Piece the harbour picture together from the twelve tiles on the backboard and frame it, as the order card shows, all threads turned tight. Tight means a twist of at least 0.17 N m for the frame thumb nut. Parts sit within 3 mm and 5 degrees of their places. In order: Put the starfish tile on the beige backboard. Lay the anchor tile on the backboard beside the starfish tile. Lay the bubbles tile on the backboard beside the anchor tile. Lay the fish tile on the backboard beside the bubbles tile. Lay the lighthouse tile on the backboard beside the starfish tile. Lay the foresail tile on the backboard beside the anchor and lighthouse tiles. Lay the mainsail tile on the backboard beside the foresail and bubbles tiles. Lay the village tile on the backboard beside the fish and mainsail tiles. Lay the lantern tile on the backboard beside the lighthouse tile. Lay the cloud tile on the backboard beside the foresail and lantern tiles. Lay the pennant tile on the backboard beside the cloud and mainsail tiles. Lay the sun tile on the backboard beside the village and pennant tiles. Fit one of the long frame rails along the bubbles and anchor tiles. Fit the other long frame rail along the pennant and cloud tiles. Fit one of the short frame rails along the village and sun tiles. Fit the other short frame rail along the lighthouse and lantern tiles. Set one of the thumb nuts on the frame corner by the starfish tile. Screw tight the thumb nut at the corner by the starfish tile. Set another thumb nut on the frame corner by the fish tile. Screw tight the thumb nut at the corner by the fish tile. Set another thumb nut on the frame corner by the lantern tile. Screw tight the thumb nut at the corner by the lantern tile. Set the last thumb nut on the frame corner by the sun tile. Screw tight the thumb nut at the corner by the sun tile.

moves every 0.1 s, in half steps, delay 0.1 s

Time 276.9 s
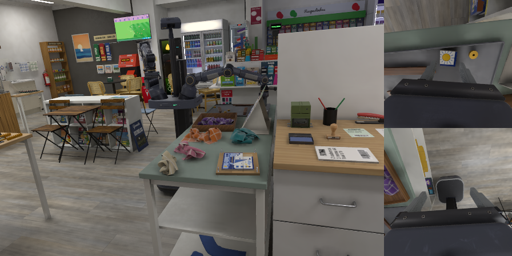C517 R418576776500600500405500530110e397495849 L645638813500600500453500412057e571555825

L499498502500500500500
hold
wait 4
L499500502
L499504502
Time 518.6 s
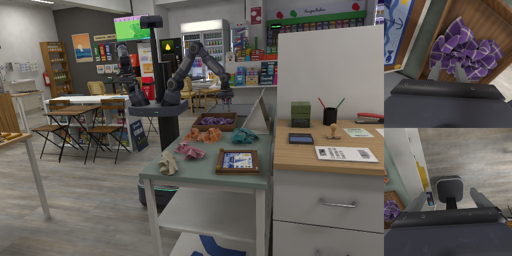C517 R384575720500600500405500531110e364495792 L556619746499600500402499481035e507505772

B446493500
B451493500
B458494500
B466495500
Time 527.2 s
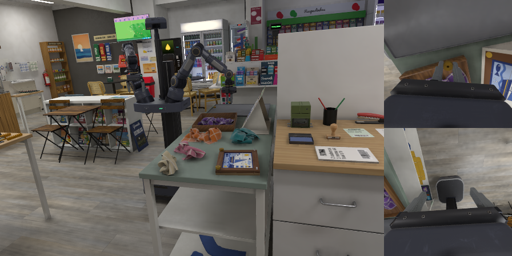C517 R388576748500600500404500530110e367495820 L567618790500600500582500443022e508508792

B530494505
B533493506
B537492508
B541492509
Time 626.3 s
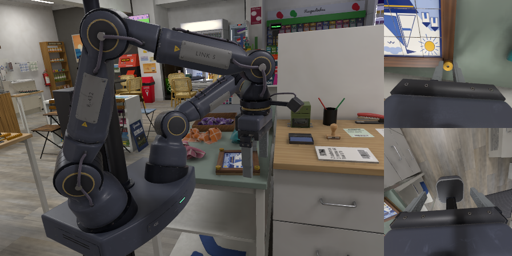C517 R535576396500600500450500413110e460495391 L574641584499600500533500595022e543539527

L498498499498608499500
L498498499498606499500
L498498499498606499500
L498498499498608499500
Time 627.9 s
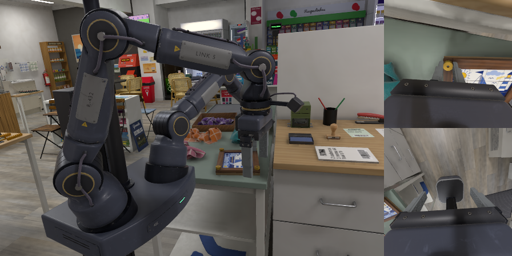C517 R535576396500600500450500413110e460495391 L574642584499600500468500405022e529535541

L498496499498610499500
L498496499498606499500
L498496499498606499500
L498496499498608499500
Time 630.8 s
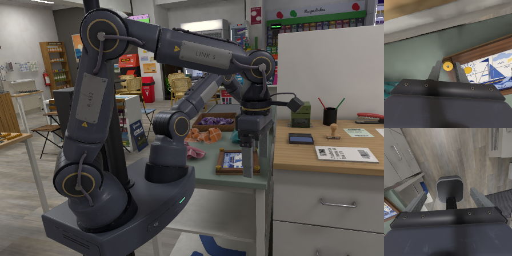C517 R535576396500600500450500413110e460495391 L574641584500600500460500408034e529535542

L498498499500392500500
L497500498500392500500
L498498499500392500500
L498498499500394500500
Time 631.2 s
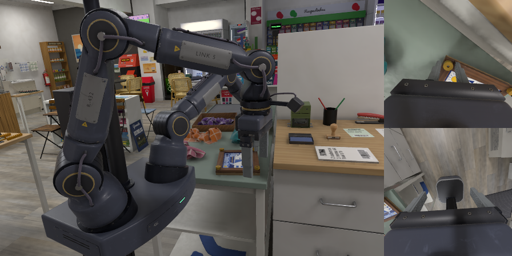C517 R535576396500600500450500413110e460495391 L574642584500600500527500404034e531535539

L497498501500392500500
L496498499500394500500
L498496499500394500500
L498498499500392500500
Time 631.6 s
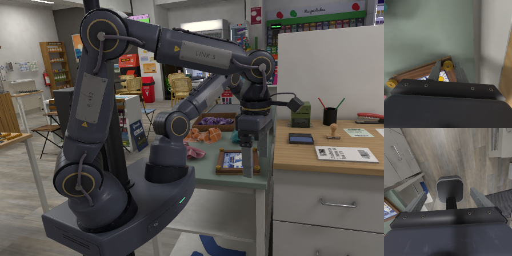C517 R535576396500600500450500413110e460495391 L574641584500600500587500451034e535535535

L498498499502392501500
L497498498500392500500
L497498501500390500500
L497498501500392500500
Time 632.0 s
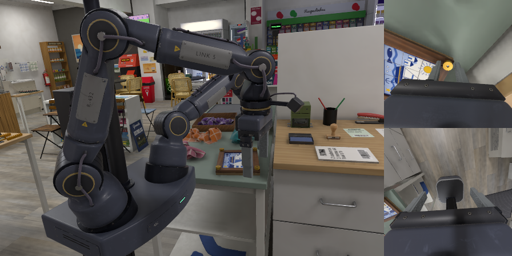C517 R535576396500600500450500413110e460495391 L574641584500600500593500538034e540537531

L498498499500394500500
L497498498500392500500
L498498499502394501500
L497498501502394501500
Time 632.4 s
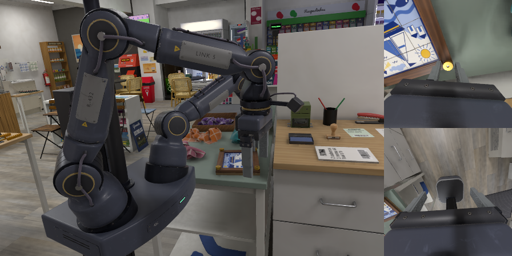C517 R535576396500600500450500413110e460495391 L574641584499600500540501591034e543539527

L498498499500394500500
L497496501500414500500
L498498499500438500500
L498498499501466498500
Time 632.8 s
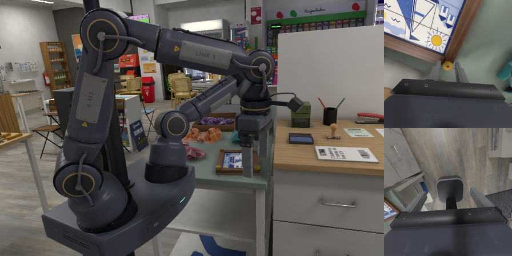C517 R535576396500600500450500413110e460495391 L575641584499600499479500598034e545541524

hold
hold
hold
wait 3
L497500501
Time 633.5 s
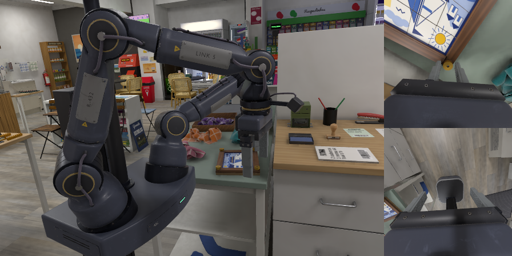C517 R535576396500600500450500413110e460495391 L574641584500600500473500596034e546541524

hold
hold
hold
L497498498500500500482
hold
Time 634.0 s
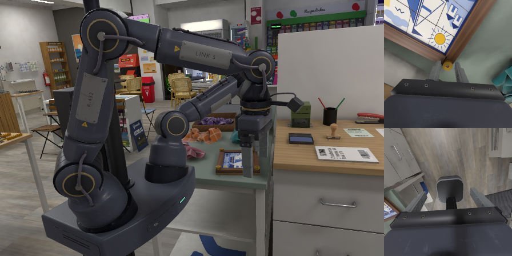C517 R535576396500600500450500413110e460495391 L574642584500600500474500596034e546541524

hold
hold
hold
hold
hold
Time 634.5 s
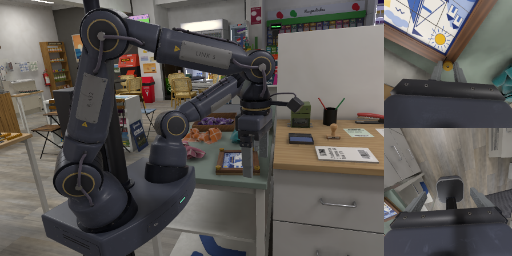C517 R535576396500600500450500413110e460495391 L574642584500600500474500596023e546541524

hold
L497496501500512500500
L497496501500532500500
L497496501500560500500
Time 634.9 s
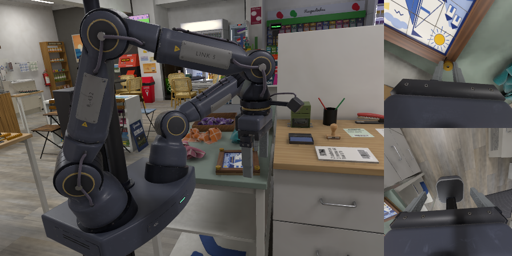C517 R535576396500600500450500413110e460495391 L574642584500600500484500599022e545541525

L497496501500586500500
L497496501500602500500
L497496501500606500500
L497496501500608500500
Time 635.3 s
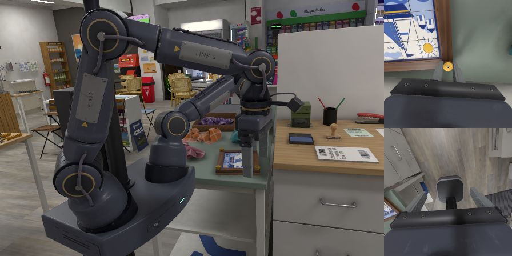C517 R535576396500600500450500413110e460495391 L574642584500600500542500591022e543539527

L498496499500606500500
L498496499498606499500
L498496499498608499500
L497496501500608500500
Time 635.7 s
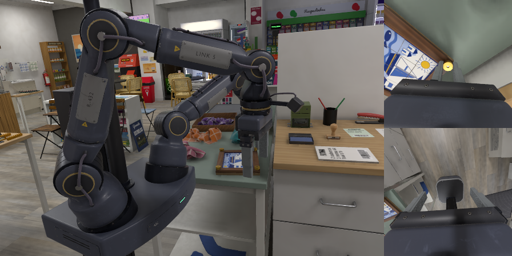C517 R535576396500600500450500413110e460495391 L574642584500600500594500535022e540537530

L497496501500608500500
L497496501500610500500
L497496501498606499500
L497496501498608499500
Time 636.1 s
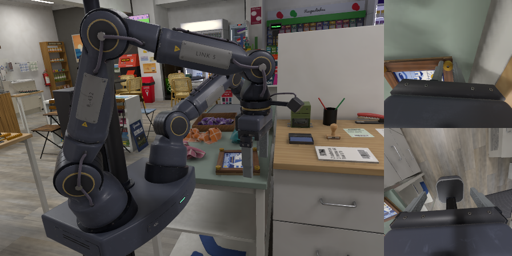C517 R535576396500600500450500413110e460495391 L574642584500600500587500450022e535535535

L497496501500608500500
L498496499500608500500
L498496499500610500500
L497496501498608499500
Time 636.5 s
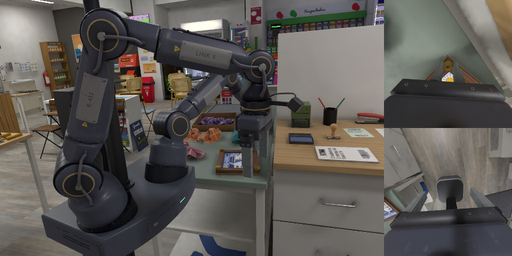C517 R535576396500600500450500413110e460495391 L574642584499600500526500403022e532535539

L497496501498608499500
L497496501498606499500
L498496499498610499500
L498496499500608500500
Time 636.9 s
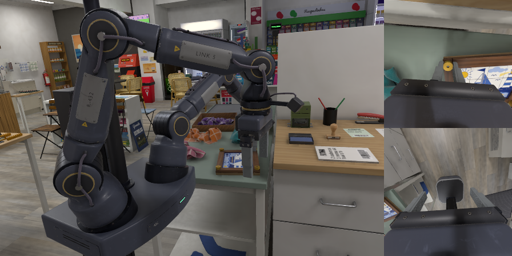C517 R535576396500600500450500413110e460495391 L574642584499600500459500409022e529535542

L498496499500608500500
L498496499498608499500
L498496499498606499500
L497496501498606499500
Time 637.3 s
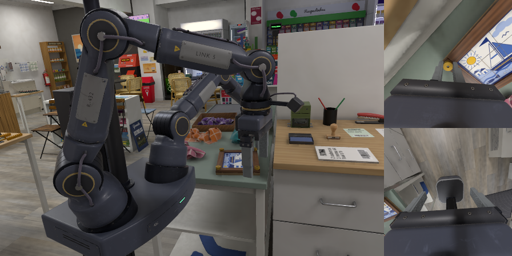C517 R535576396500600500450500413110e460495391 L574642584499600500406499466022e525535545

L497496501500606500500
L498496499500594500500
L498496499500574500500
L498496499498548499500
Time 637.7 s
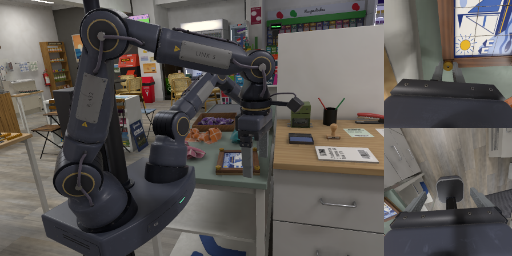C517 R535576396500600500450500413110e460495391 L574642584499600500409499541022e522537549

hold
L498496499500506500500
hold
hold
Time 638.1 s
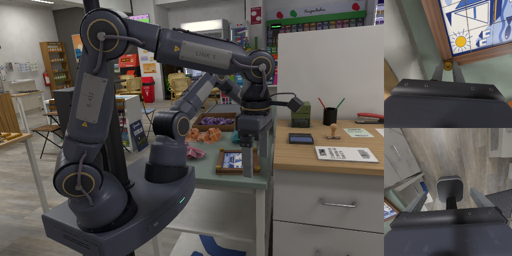C517 R535576396500600500450500413110e460495391 L574642584499600500413500550022e521537550

L498496499500498500512
hold
hold
hold
L496498499
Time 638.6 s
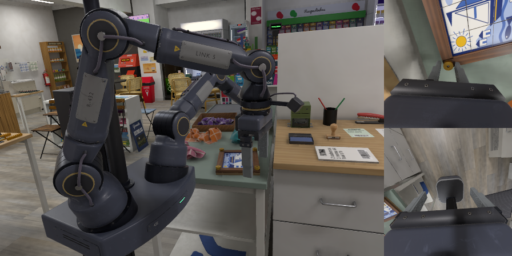C517 R535576396500600500450500413110e460495391 L575642584499600500413500549034e521537549

hold
L496498499500488500500
L498498499501468498500
L498498499501442498500
L497498501500414500500
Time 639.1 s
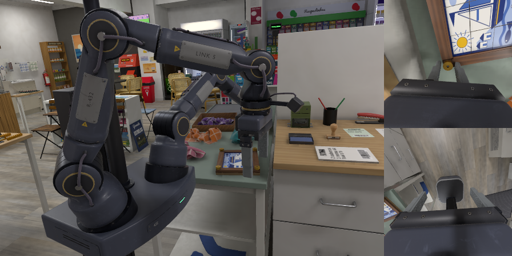C517 R535576396500600500450500413110e460495391 L574642584500600500408500540034e521536549

L498496499500398500500
L498496499500394500500
L497498498500392500500
L497498501500394500500
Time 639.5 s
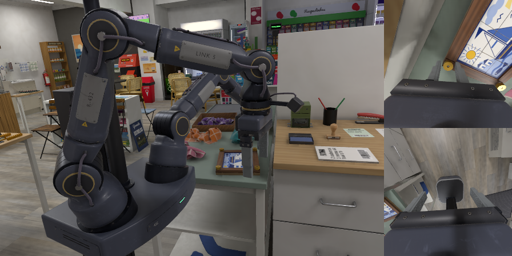C517 R535576396500600500450500413110e460495391 L574642584500600500407500463034e525535545

L498498499500394500500
L498498499500394500500
L497498498500394500500
L496498499500392500500
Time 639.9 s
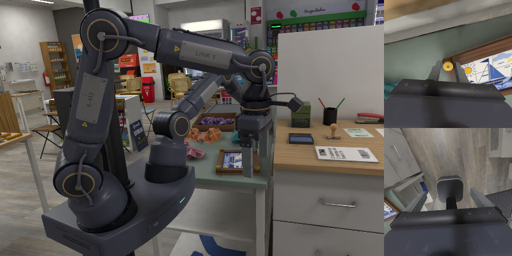C517 R535576396500600500450500413110e460495391 L574642584500600500460500408034e529535542

L498498499500392500500
L498498499500392500500
L498498499500392500500
L497498501499392502500
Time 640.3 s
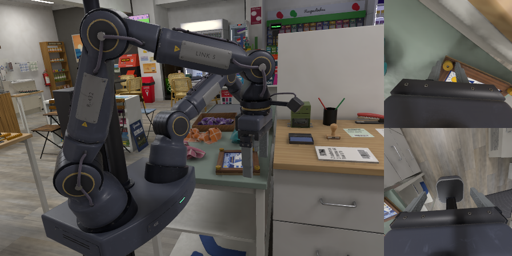C517 R535576396500600500450500413110e460495391 L574642584500600500536500407034e533535538

L497498501499392502500
L497498501502392501500
L497498498502392501500
L497498498500392500500
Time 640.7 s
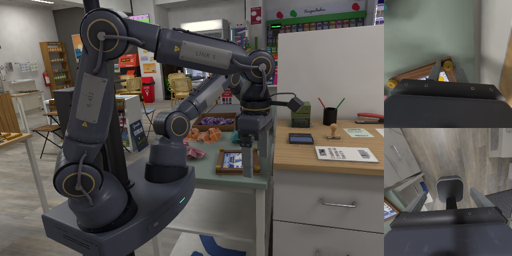C517 R535576396500600500450500413110e460495391 L574642584499600500587500451034e536536535

L498498499501404498500
L498496499501424498500
L498496499500452500500
L497498501500478500500
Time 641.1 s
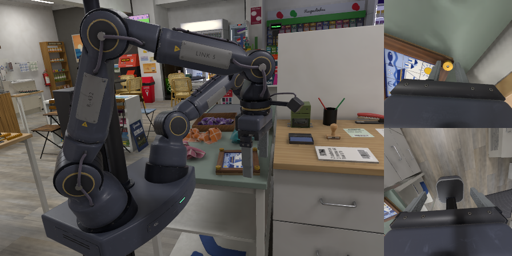C517 R535576396500600500450500413110e460495391 L574642584500600500598500517034e539536531

hold
hold
hold
L498498499500502500479
hold
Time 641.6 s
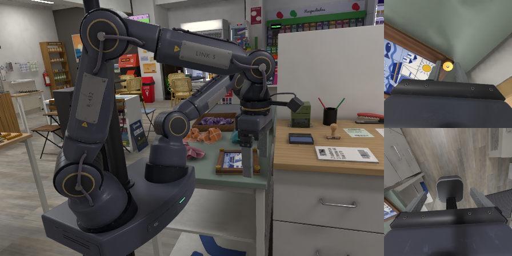C517 R535576396500600500450500413110e460495391 L574642584500600500596500527034e539537531

hold
hold
hold
hold
L497496501500510500500
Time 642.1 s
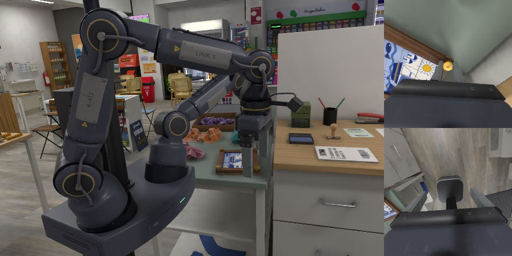C517 R535576396500600500450500413110e460495391 L574642584499600500597501526022e539537531

L497496501500530500500
L497496501500556500500
L497496501500582500500
L498496499498596499500
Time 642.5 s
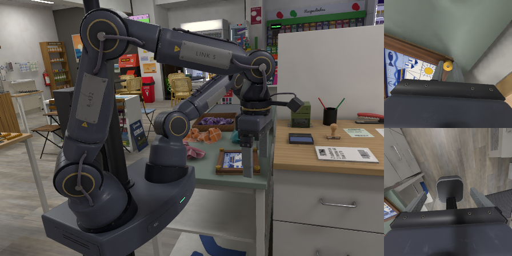C517 R535576396500600500450500413110e460495391 L574642584499600500600501497022e538536533

L498496499498602499500
L498496499500602500500
L498496499500600500500
L498496499498600499500
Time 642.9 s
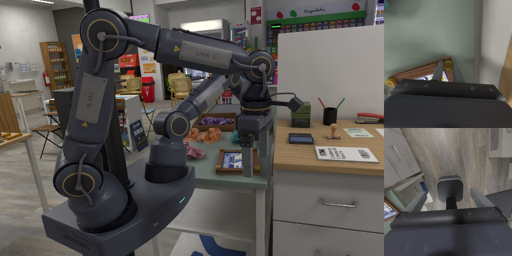C517 R535576396500600500450500413110e460495391 L574642584499600500578501438022e535535536

L498496499498602499500
L498496499498600499500
L498496499498602499500
L498496499498602499500
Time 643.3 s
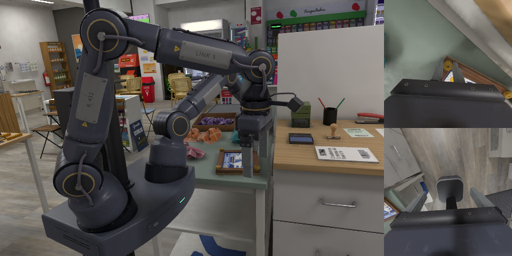C517 R535576396500600500450500413110e460495391 L574642584499600500516500401022e531535539

L498496499498602499500
L498496499498602499500
L498496499498600499500
L498496499498592499500
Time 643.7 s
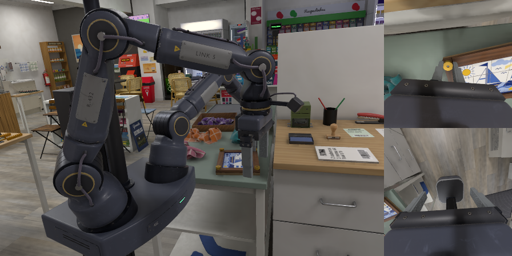C517 R535576396500600500450500413110e460495391 L574642584500600500445500416022e528535543

L498496499500570500500
L498496499500554500500
L498496499500546500500
L498496499500542500500
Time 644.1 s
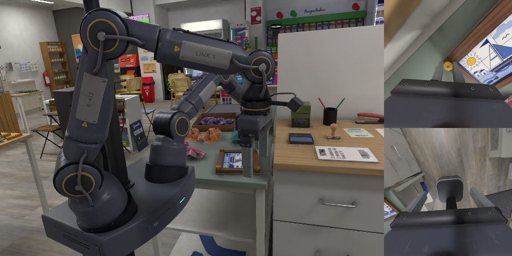C517 R535576396500600500450500413110e460495391 L574642584500600500410500457022e525535545

L498496499500542500500
L498496499500534500500
hold
L498498499500496500500
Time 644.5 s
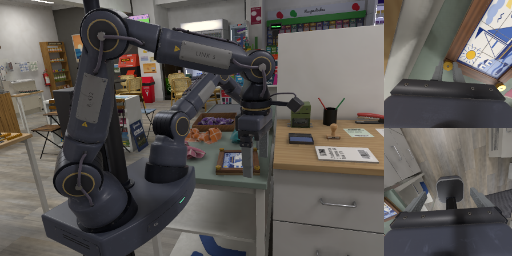C517 R535576396500600500450500413110e460495391 L574642584500600500401500483022e524535546

hold
hold
hold
hold
L498498499500516500500
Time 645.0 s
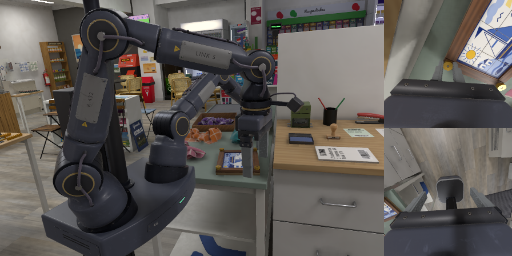C517 R535576396500600500450500413110e460495391 L574642584500600500402500482022e524536546

L498498499500530500500
L498498499500526500500
hold
L497498501
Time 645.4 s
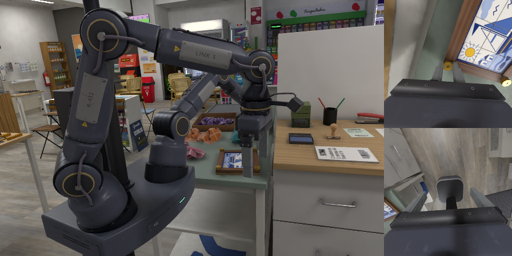C517 R535576396500600500450500413110e460495391 L574642584499600500400499495022e524536547

hold
L497498501500504500528
hold
hold
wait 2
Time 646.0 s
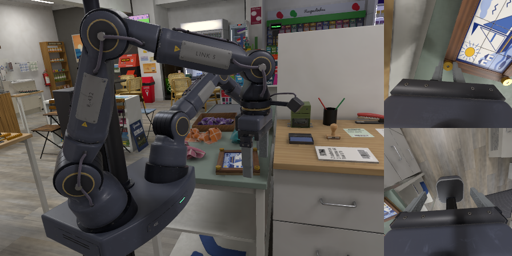C517 R535576396500600500450500413110e460495391 L575642584499600500400499496032e524536547

hold
hold
L497496498
L497492498
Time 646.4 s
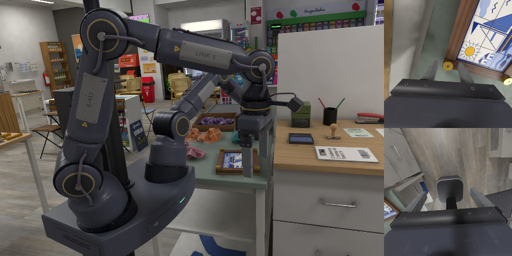C517 R535576396500600500450500413110e460495391 L574642584499600500400499497050e524536547

L498488499
L498484499
L495478497501498498500
L490472491501494498500
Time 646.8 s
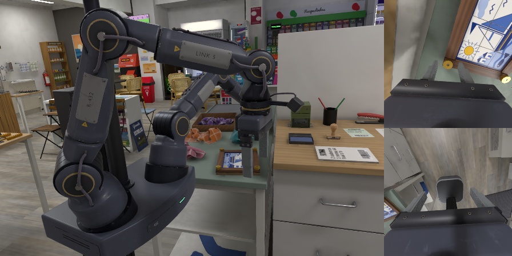C517 R535576396500600500450500413110e460495391 L574639584500600501400500496050e523534546

L477462477500482500500
L466452460498472499500
L458440440500462500500
L449432425500454500500
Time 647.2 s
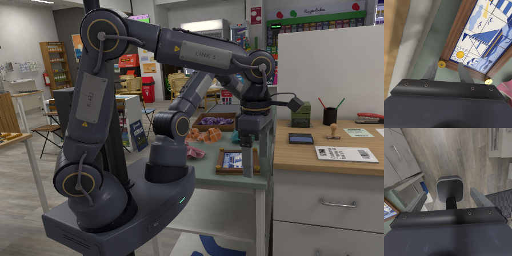C517 R535576396500600500450500413110e460495391 L569631578500600500402500482050e520526543

L448430417500450500500
L446430415498448499500
L443432416497446501500
L438438424499446502500
